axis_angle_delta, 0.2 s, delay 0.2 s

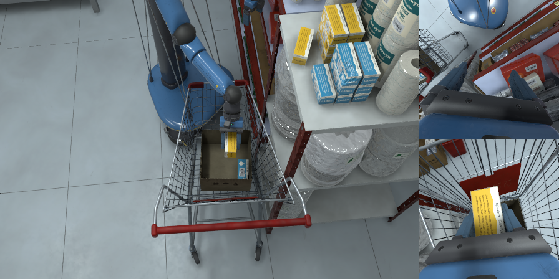R 663 -428 929, 37 -49 -79, -80 -60 0, 52. L 338 150 999, 0 0 -100, 0 100 0, 94. Camera 1123 -1065 2484, -31 34 -89, 77 64 -2

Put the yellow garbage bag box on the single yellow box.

right position: 0.8 2.8 9.1; rotation: -0.45 -0.17 -0.88 0.9; gripper: 4.8
left position: -0.1 0.0 0.0
